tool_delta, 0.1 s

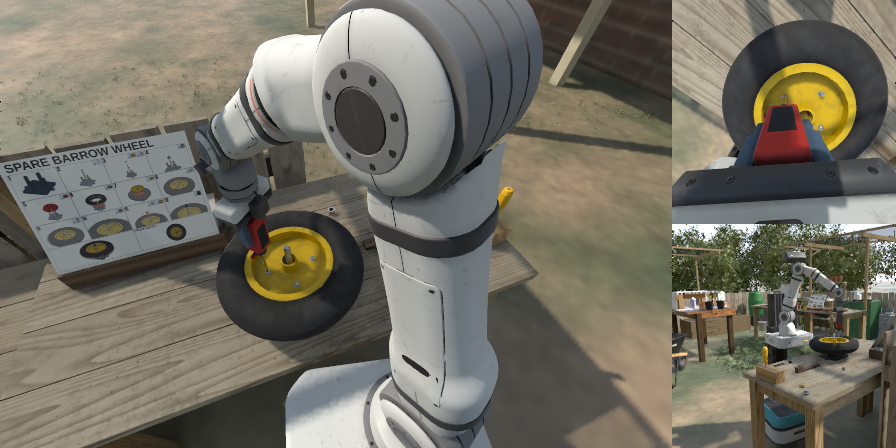R -175 486 399, 0 100 0, 42 0 91, 42. Base. Head -7 49. Camera 757, 0 75 66, 100 0 0

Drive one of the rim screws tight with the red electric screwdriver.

R500500506500500500490
